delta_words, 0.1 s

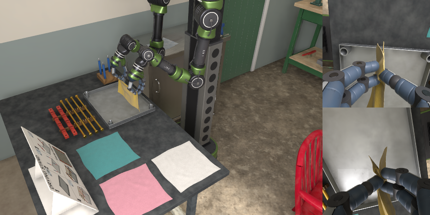R -259 932 1528, 0 100 0, 92 0 38, 0, tips 0 2 142, 12 15 143, -12 12 145. L -142 931 1370, 0 100 0, -83 0 -55, 0, tips 0 12 142, 12 -5 143, -12 1 145. Base. Camera 1918, 0 61 80, 100 0 0

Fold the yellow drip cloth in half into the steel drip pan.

R left 2 away 2 tipaway 0t500518489i500491497m500482493 L left 2 away 2 tipaway 0t500483491i500509495m500517491 B500500500
